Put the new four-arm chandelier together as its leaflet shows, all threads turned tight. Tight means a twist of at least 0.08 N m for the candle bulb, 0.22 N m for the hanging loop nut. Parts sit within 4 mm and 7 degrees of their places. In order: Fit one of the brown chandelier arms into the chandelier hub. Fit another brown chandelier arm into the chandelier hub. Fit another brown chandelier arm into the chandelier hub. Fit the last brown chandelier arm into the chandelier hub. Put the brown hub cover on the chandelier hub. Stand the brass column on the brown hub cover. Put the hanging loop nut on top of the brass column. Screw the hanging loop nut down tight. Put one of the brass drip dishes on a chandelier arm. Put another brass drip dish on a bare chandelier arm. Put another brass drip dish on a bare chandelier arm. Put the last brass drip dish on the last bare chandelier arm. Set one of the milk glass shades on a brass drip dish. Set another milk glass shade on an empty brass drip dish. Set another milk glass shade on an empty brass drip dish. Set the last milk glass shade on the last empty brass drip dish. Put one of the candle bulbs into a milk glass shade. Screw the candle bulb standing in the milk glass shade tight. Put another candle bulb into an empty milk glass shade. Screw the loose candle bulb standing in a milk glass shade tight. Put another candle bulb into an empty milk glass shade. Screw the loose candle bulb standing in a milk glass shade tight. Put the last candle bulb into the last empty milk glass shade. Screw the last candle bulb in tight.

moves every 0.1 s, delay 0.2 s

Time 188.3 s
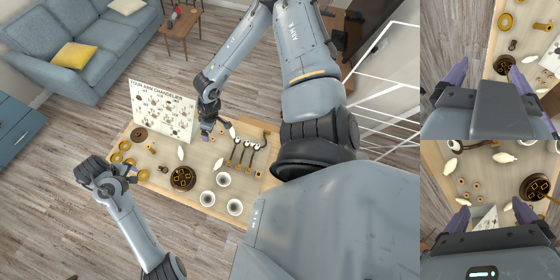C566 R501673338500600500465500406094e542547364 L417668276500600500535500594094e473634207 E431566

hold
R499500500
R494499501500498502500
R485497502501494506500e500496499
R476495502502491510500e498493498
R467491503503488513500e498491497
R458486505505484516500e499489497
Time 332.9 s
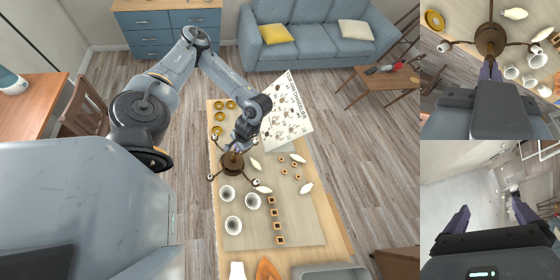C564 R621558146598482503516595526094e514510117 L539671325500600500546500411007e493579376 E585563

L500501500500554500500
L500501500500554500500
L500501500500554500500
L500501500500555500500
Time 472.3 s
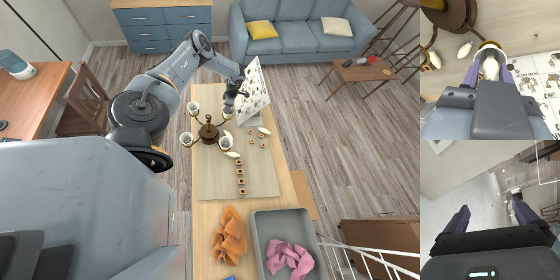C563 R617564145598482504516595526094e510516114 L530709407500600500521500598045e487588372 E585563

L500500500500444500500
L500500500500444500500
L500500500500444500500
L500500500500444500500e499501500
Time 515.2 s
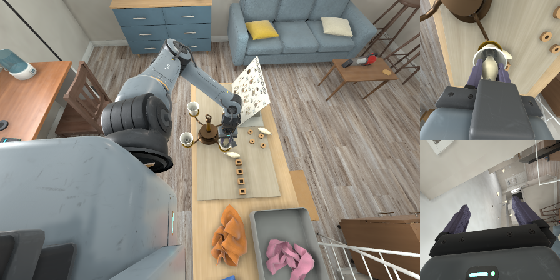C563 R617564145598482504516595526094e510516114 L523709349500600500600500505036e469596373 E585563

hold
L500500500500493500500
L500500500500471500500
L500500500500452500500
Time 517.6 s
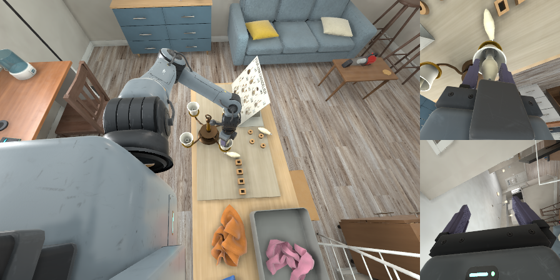C563 R617564145598482504516595526094e510516114 L523709349500600500452500412045e464602371 E585563

L500500500500444500500
L500500500500444500500
L500500499500444500500
L500500500500444501500
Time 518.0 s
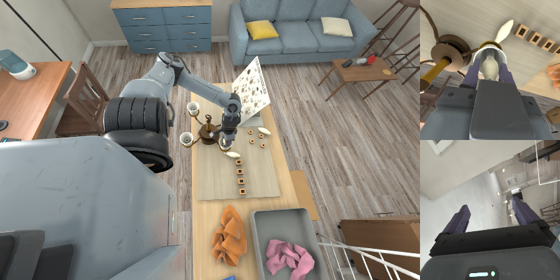C563 R617564145598482504516595526094e510516114 L523709349500600500535500406045e462605370 E585563

L500500500500444500500
L500500500500451500500
L500500500500472500500
L500500500500491500500
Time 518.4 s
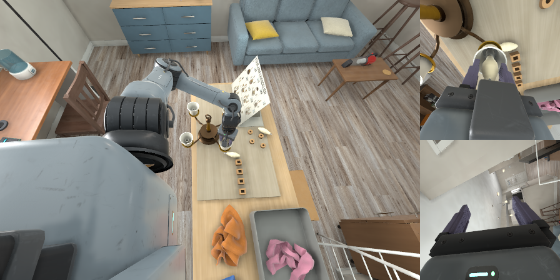C563 R617564145598482504516595526094e510516114 L523709349500600500593500464045e459608368 E585563

hold
hold
L500500500500501500496
hold
L500500500500500500500
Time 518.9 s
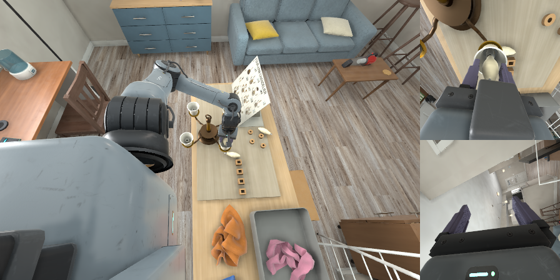C563 R617564145598482504516595526094e510516114 L523709349500600500598500479045e458610368 E585563

hold
hold
L500500500500500500496
hold
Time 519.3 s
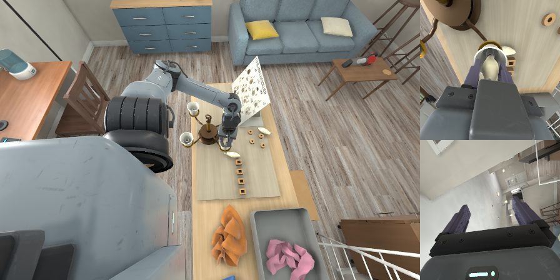C563 R617564145598482504516595526094e510516114 L523709349500600500598500479041e458610368 E585563

L500500500500500500496
hold
L500500500500500500496
hold
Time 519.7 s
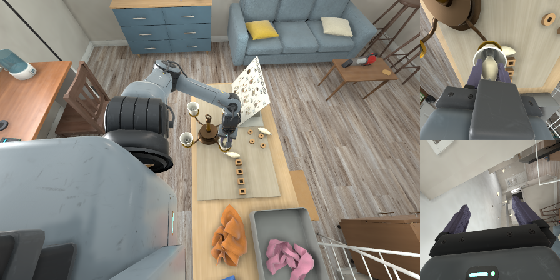C563 R617564145598482504516595526094e510516114 L523709349500600500598500479033e458610368 E585563

hold
L500500500500507500506
L500500500500529500500
L500500500500548500500
L500500500500555500500
L500500500500556500500
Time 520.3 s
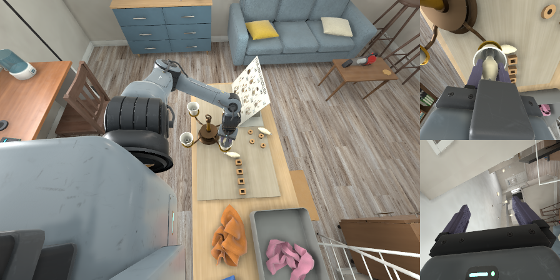C563 R617564145598482504516595526094e510516114 L523709349500600500592500460033e459609368 E585563

L500500500500556500500
L500500500500556499500
L500500500500556499500
L500501500500556500500
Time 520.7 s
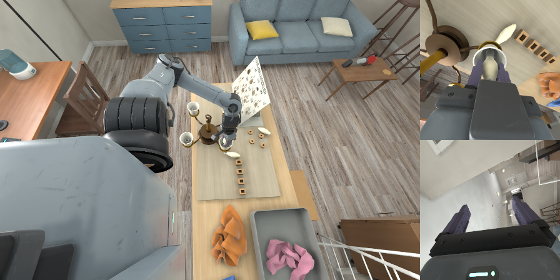C563 R617564145598482504516595526094e510516114 L523709349500600500531500405033e462605370 E585563

L500500500500556500500
L500500500500557500500
L500501500500556500500
L500501500500556500500
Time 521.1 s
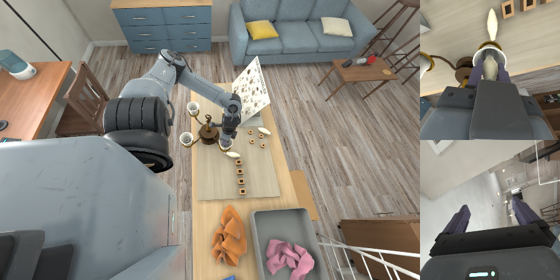C563 R618564145598482504516595526094e510516114 L523709349500600500448500414033e463602371 E585563

L500500500500556499500
L500500500500556499500
L500501500500556499500
L500501500500556499500
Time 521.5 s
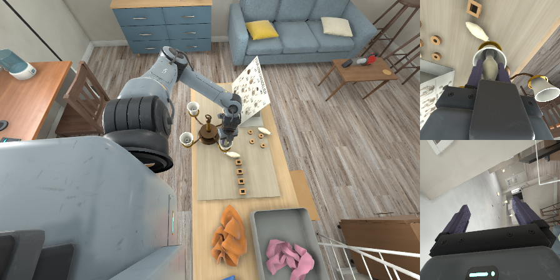C563 R617564145598482504516595526094e510516114 L523710349500600500401500484033e465600372 E585563

L500500500500557499500
L500500500500557499500
L500501500500556499500
L500501501500556500500
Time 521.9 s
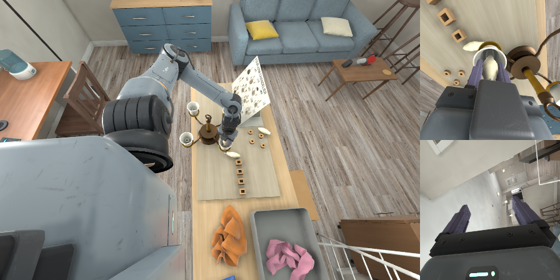C563 R617564145598482504516595526094e510516114 L523710349500600500423500564033e466599373 E585563

L500501501500556500500
L500500500500556500500
L500500500500556500500
L500501500500556500500
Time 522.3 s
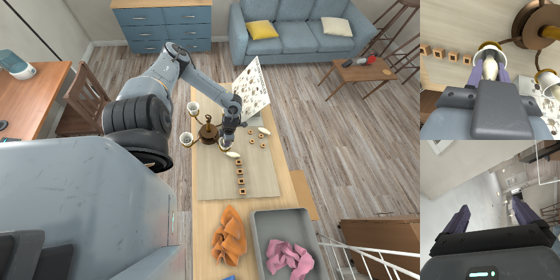C563 R618564145598482504516595526094e510516114 L523710349500600500498500600033e467598373 E585563

L500501500500556500500
L499500501500556500500
L500500501500557500500
L500501500500550500500
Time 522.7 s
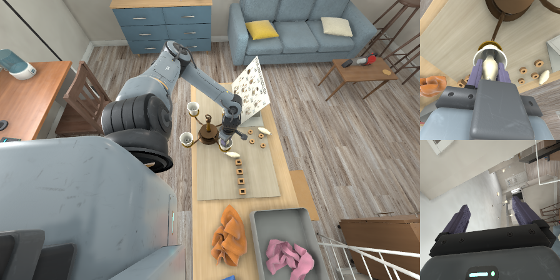C563 R617564145598482504516595526094e510516114 L523710349500600500575500567033e468597373 E585563

L500501500500527499500
L500500500500508499500
hold
hold
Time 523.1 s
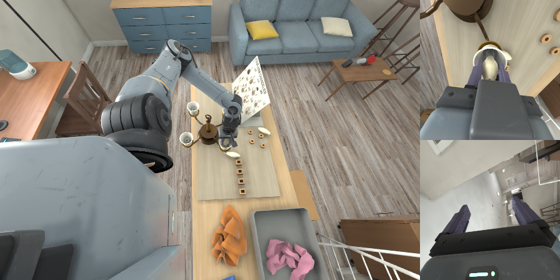C563 R617564145598482504516595526094e510516114 L523710349500600500600500506033e469596373 E585563

L500500501500500500512
hold
hold
hold
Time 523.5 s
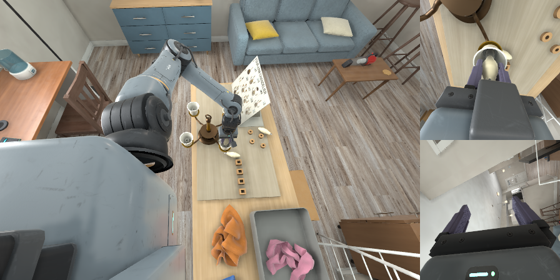C563 R617564145598482504516595526094e510516114 L523710349500600500600500505033e469596373 E585563

hold
hold
L500500499500493500500
L500500500500471500500
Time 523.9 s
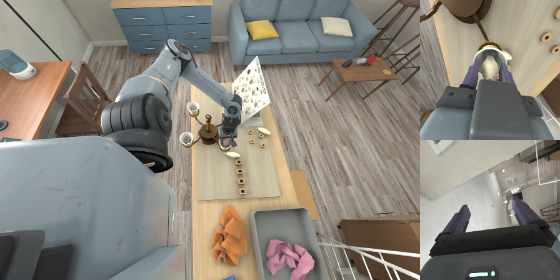C563 R617564145598482504516595526094e510516114 L523710349500600500600500505045e469596373 E585563

L500500500500452500500
L500500500500445500500
L500500499500444500500
L500500499500444500500
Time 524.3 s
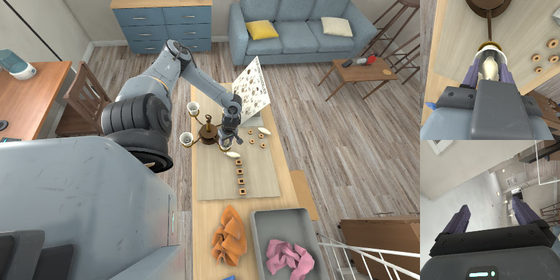C563 R617564145598482504516595526094e510516114 L523710349500600500585500553045e469596373 E585563

L500500500500444500500
L500500500500444500500
L500500500500444500500
L500500500500444500500
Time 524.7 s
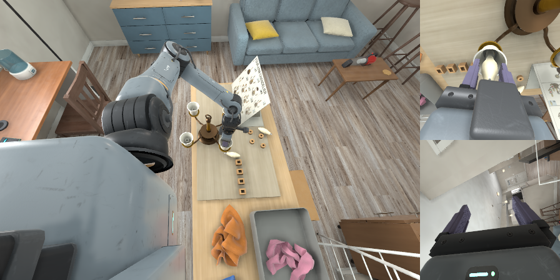C563 R617564145598482504516595526094e510516114 L523710349500600500516500599045e468597373 E585563

L500500500500444500500
L500500500500444500500
L500500500500444500500
L500500500500444500500
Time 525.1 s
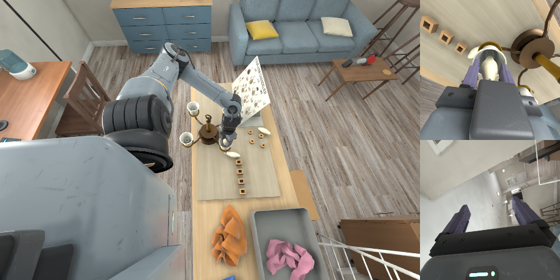C563 R617564145598482504516595526094e510516114 L523710349500600500435500576045e467598373 E585563

L500500500500444500500
L500500500500443500500
L500500500500443501500
L500500500500444501500
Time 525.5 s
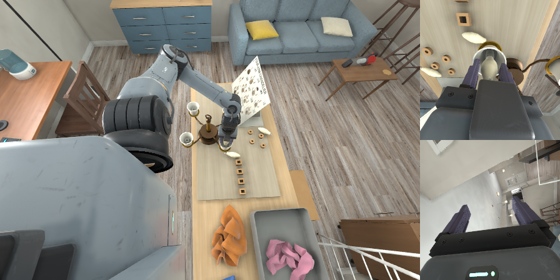C563 R617564145598482504516595526094e510516114 L523710349500600500400500501045e465599372 E585563

L501500500500444500500
L500500500500444500500
L499501500500444500500
L500501500500444500500
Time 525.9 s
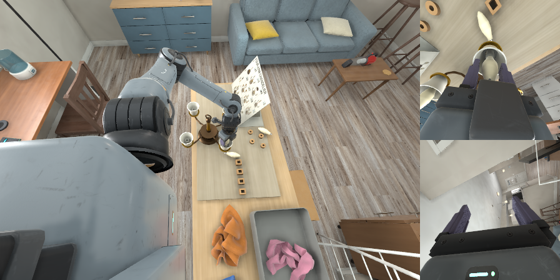C563 R617564145598482504516595526094e510516114 L523710349500600500434500425045e464602372 E585563

L500500500500444500500
L500499500500444500500
L500500500500444500500
L500500500500444500500
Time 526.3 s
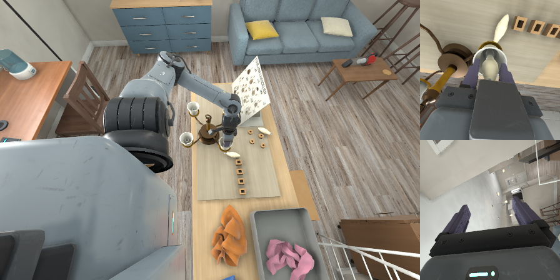C563 R617564145598482504516595526094e510516114 L523710349500600500514500401045e462604371 E585563

L500500500500444500500
L500500500499444500500
L500500500500450500500
L500500500500472500500
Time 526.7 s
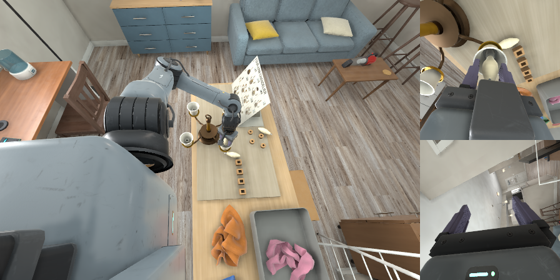C563 R617564145598482504516595526094e510516114 L523710349500600500584500446045e460608369 E585563

L500501500500492500500
hold
hold
L500500499500500500496
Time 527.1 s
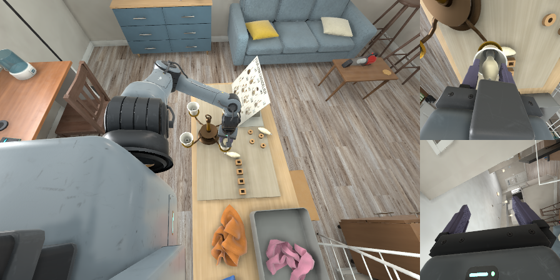C563 R617564145598482504516595526094e510516114 L523710349500600500598500479045e459610368 E585563

hold
hold
L500500500500500500496
hold
L500500500500500500496
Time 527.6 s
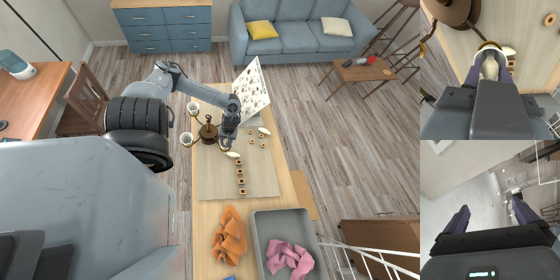C563 R617564145598482504516595526094e510516114 L523710349500600500598500479039e459610368 E585563

hold
L500500500500500500496
hold
hold
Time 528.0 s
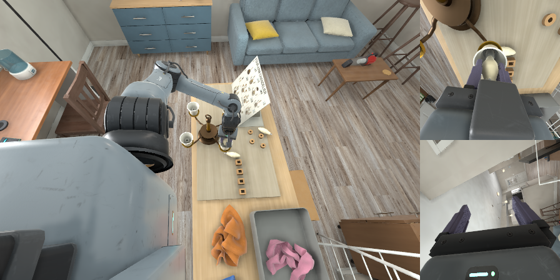C563 R617564145598482504516595526094e510516114 L523710349500600500598500479034e459610368 E585563

L500500501500508500500
L500500500500529500496
L500500500500548500500
L500500500500555500500
L500500500500555500500
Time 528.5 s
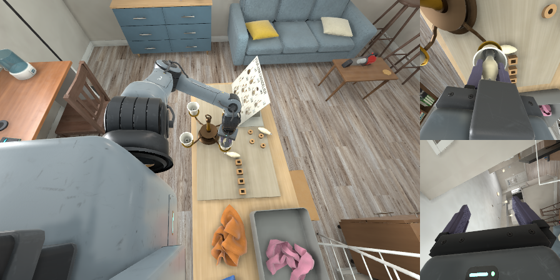C563 R617564145598482504516595526094e510516114 L523710349500600500592500460033e459609368 E585563

L500500501500556500500
L500500500500556499500
L500500500500556499500
L500500500500556500500
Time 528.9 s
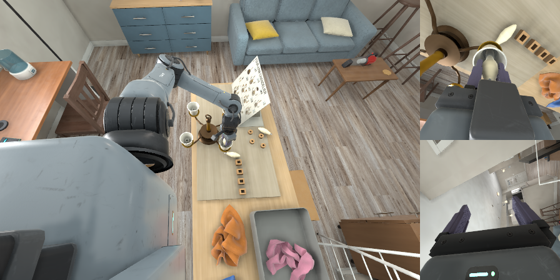C563 R617564145598482504516595526094e510516114 L523710349500600500531500405033e462606370 E585563

L500500500500556500500
L500500500500557500500
L500500500500556500500
L500500500500556500500
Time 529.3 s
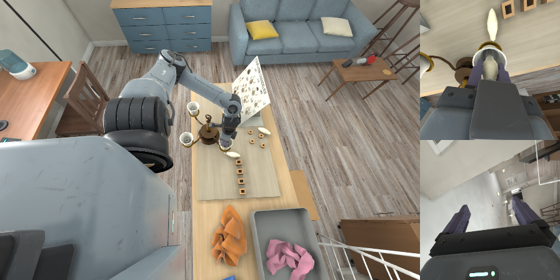C563 R618564145598482504516595526094e510516114 L523710349500600500448500414033e464603371 E585563

L500500500500556499500
L500500500500556499500
L500500500500556499500
L500500500500557499500
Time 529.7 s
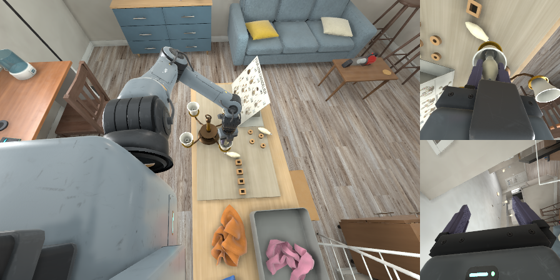C563 R617564145598482504516595526094e510516114 L523710349500600500401500484033e465601372 E585563

L500500500500556499500
L501500500500556499500
L501500500500556499500
L500500500500556499500
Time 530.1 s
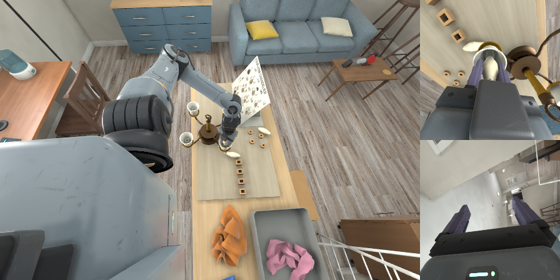C563 R617564145598482504516595526094e510516114 L523710349500600500423500564033e467599372 E585563

L500500500500556500500
L500500500500556500500
L500500501499556500500
L500500501499556500500
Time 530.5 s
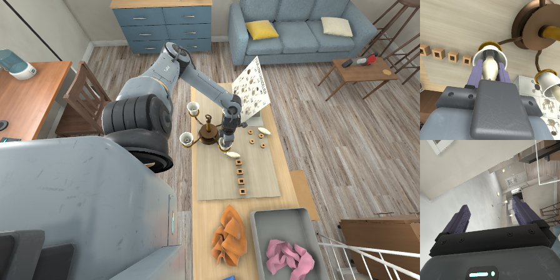C563 R617564145598482504516595526094e510516114 L523710349500600500498500600033e468598373 E585563

L500501500500556500500
L500501500500557500500
L500500500500557500500
L500500500500549499500
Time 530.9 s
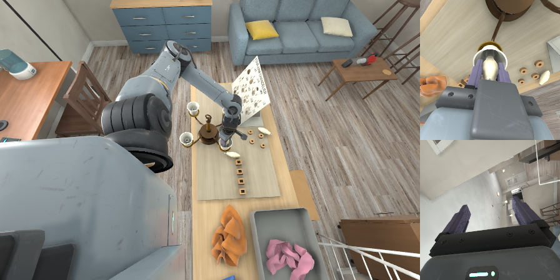C563 R617564145598482504516595526094e510516114 L523711349500600500575500567033e469597373 E585563

L500500500500527499500
L500500500500509500500
hold
hold
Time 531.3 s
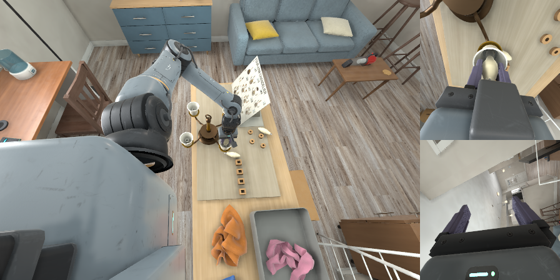C563 R617564145598482504516595526094e510516114 L523711349500600500600500506033e469596373 E585563

L500500501500499499512
hold
L500500501500500500500
L500500500
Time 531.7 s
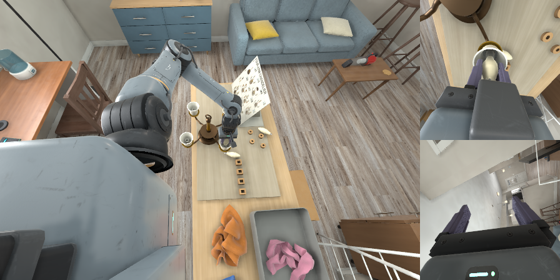C563 R617564145598482504516595526094e510516114 L523711349500600500600500505033e469596373 E585563

L500500499500493500500
L500500500500471500500
L500500500500452500500
L500500500500445500500
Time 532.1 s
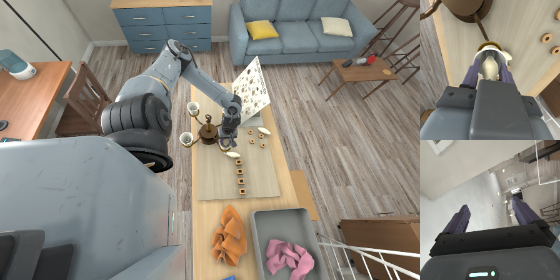C563 R617564145598482504516595526094e510516114 L523711349500600500600500509045e469596373 E585563

L500500499500444500500
L500500500500443500500
L500500500500443500500
L500500500500443500500
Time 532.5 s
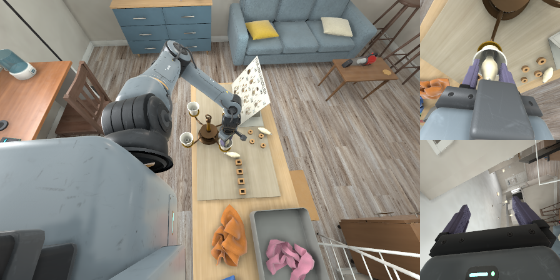C563 R617564145598482504516595526094e510516114 L523711349500600500564500577045e468597373 E585563

L500501500500444500500
L500500500500444500500
L500500500500444500500
L500500500500443500500
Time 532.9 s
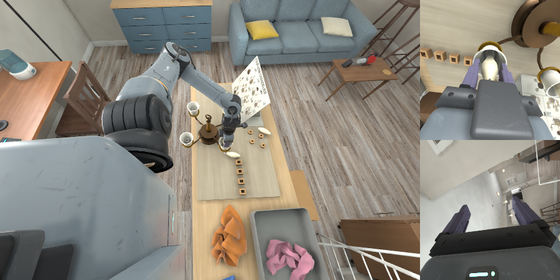C563 R617564145598482504516595526094e510516114 L523711349500600500482500598045e467598373 E585563

L499500500500443500500
L500500500500444500500
L500500500500443500500
L500500500500443500500
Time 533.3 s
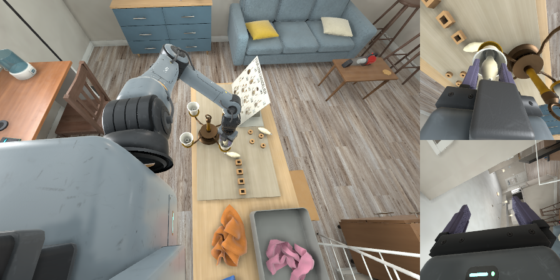C563 R617564145598482504516595526094e510516114 L523711349500600500414500550045e466599372 E585563

L500500500499451500500
L500500500500472500500
L500500500
hold
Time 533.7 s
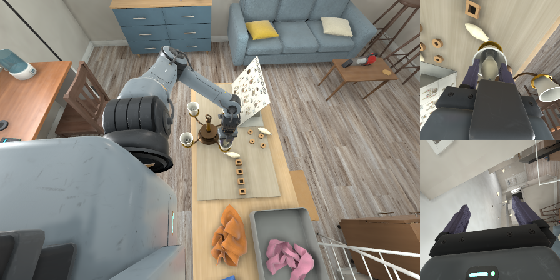C563 R617564145598482504516595526094e510516114 L523711349501600500404501471045e465601372 E585563

hold
L500500500500500500497
hold
hold
hold
